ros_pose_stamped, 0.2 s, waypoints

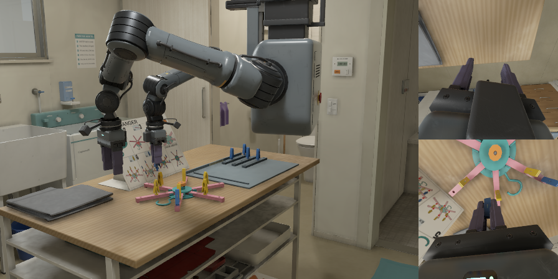R 516 -108 148, -1 0 -100, -77 64 0, 14. L 495 235 207, 0 0 -100, -85 53 0, 59. Base. Camera -199 1309 542, 32 -93 -20, -94 -33 -1
right_pose: {position: {x: 0.5164, y: -0.1083, z: 0.1483}, orientation: {x: 0.426, y: -0.905, z: 0.000, w: 0.005}}
right_gripper: {position: 0.0136}
left_pose: {position: {x: 0.4947, y: 0.2353, z: 0.2066}, orientation: {x: 0.483, y: -0.876, z: 0.000, w: 0.003}}
left_gripper: {position: 0.0595}
base: {forward: 0.0000, left: 0.0000, turn_left: 0.000}

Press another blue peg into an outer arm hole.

right_pose: {position: {x: 0.5361, y: -0.0631, z: 0.1363}, orientation: {x: 0.414, y: -0.910, z: -0.002, w: 0.001}}
right_gripper: {position: 0.0000}
left_pose: {position: {x: 0.4944, y: 0.2353, z: 0.2066}, orientation: {x: 0.483, y: -0.876, z: 0.001, w: 0.003}}
